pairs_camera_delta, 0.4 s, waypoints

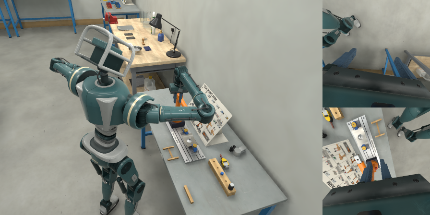R 101 -42 1374, -5 78 63, -97 10 -20, 23. L -427 -63 1699, -4 78 62, -16 -62 77, 110. Base. Camera 1956, 5 -78 -62

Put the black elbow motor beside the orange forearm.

R: position x=-12 y=+33 z=-44 rotation rx=-0.5 ry=-0.3 rz=+0.2 | L: position x=+0 y=+0 z=+0 | base forward=+0 left=+0 turn_left=+0.0
